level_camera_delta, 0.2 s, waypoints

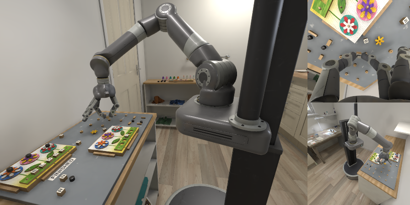R -275 301 724, -4 100 0, -92 -4 -39, 12, tips 0 -19 176, 30 114 166, 0 17 178, -30 116 165. Base. Camera 401, -2 32 95, 100 5 0

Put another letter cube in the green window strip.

R540500450499520500488t500504499i500500500m500493498r500500500 B500500499
